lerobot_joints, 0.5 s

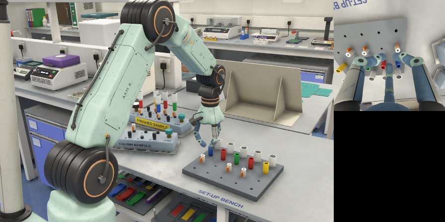R joints 2 26 97 1 48 -55, 502 -18 101, 1 1 -100, 61 79 1, 20, tips 0 -18 146, 16 9 146, -16 9 146. Torso joints 270. Base. Camera -403 -520 635, 74 56 -37, 59 -81 -4
{"j1.pos": 2.4, "j2.pos": 26.3, "j3.pos": 96.8, "j4.pos": 1.4, "j5.pos": 48.4, "j6.pos": -55.4, "grip.pos": 14, "thumb_x.pos": 0.0, "thumb_y.pos": -18.0, "thumb_z.pos": 146.1, "index_x.pos": 15.6, "index_y.pos": 8.7, "index_z.pos": 146.2, "middle_x.pos": -16.1, "middle_y.pos": 8.9, "middle_z.pos": 146.2, "t1.pos": 269.7, "forward.pos": 0.0, "left.pos": 0.0, "turn_left.pos": 0.0}

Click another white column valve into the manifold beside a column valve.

{"j1.pos": 10.7, "j2.pos": 29.2, "j3.pos": 96.2, "j4.pos": 2.2, "j5.pos": 46.4, "j6.pos": -60.0, "grip.pos": 14, "thumb_x.pos": 0.0, "thumb_y.pos": -17.3, "thumb_z.pos": 146.1, "index_x.pos": 14.9, "index_y.pos": 8.9, "index_z.pos": 146.1, "middle_x.pos": -15.9, "middle_y.pos": 8.7, "middle_z.pos": 146.3, "t1.pos": 269.6, "forward.pos": 0.0, "left.pos": 0.0, "turn_left.pos": 0.0}
